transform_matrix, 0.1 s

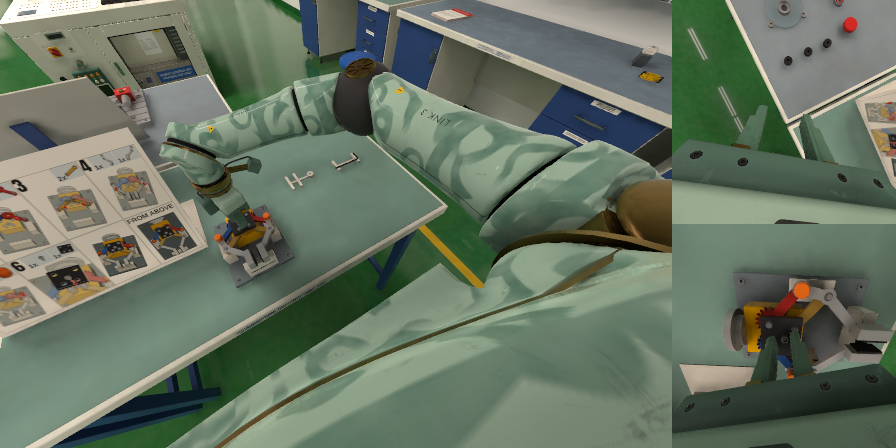R 509 1 79, 0 -1 -100, -96 -27 0, 18. L 279 596 231, 29 36 -89, 79 -61 1, 44. Base. Camera 120 -37 529, 47 -29 -83, -52 -85 0
right matrix: 0.272 -0.962 0.000 0.509 -0.962 -0.272 -0.015 0.001 0.014 0.004 -1.000 0.079; gripper: 0.018
left matrix: 0.542 0.790 0.286 0.279 0.705 -0.613 0.357 0.596 0.457 0.008 -0.889 0.231; gripper: 0.044
base: 0.000 0.000 0.000

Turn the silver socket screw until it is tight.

right matrix: 0.272 -0.962 0.001 0.508 -0.962 -0.272 -0.015 0.000 0.015 0.004 -1.000 0.082
left matrix: 0.542 0.790 0.286 0.279 0.705 -0.613 0.357 0.597 0.458 0.008 -0.889 0.231
